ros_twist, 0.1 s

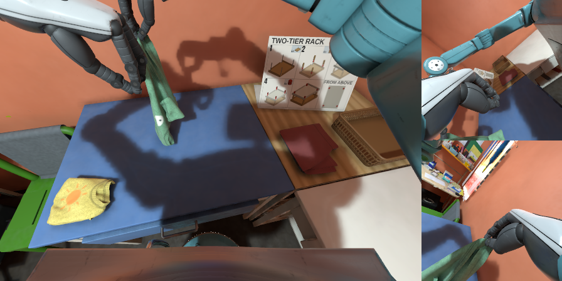R 571 169 1162, 13 32 -94, 37 86 34, 0, tips 14 44 122, 22 52 125, 4 52 124. L 372 127 1163, 6 -20 -98, -28 94 -21, 0, tips 14 -41 124, 21 -51 125, 4 -49 125. Base. Head 0 55. Camera 155 0 1315, 57 0 -82, 0 -100 0

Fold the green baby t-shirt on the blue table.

right_twist: {linear: {x: 0.000, y: 0.000, z: 0.000}, angular: {x: 0.00, y: 0.00, z: 0.00}}
right_gripper: {position: 0.000}
right_thumb: {thumb_x: 0.000, thumb_y: 0.000, thumb_z: 0.000}
right_index: {index_x: 0.000, index_y: 0.000, index_z: 0.000}
right_middle: {middle_x: 0.000, middle_y: 0.000, middle_z: 0.000}
left_twist: {linear: {x: 0.000, y: 0.000, z: 0.000}, angular: {x: 0.00, y: 0.00, z: 0.00}}
left_gripper: {position: 0.000}
left_thumb: {thumb_x: 0.000, thumb_y: 0.000, thumb_z: 0.000}
left_index: {index_x: 0.000, index_y: 0.000, index_z: 0.000}
left_middle: {middle_x: 0.000, middle_y: 0.000, middle_z: 0.000}
cmd_vel: {linear: {x: 0.000, y: 0.000}, angular: {z: 0.00}}
head: {pan: 0.00, tilt: 0.00}
